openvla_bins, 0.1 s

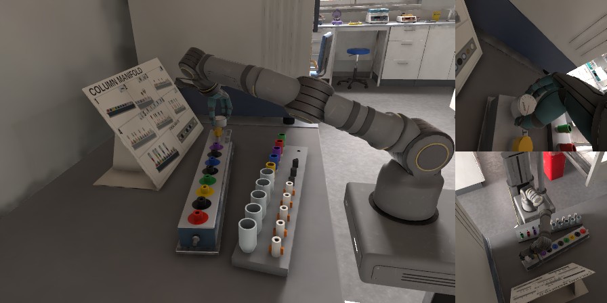R -23 -102 945, 3 89 45, 63 -37 69, 41, tips 10 7 104, 20 60 106, 5 60 106. Base. Camera 431, -4 -90 -44

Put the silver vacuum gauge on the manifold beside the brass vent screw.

127 128 128 126 98 112 147 128 126 128 128 131 128 128 132 128 128 128 128
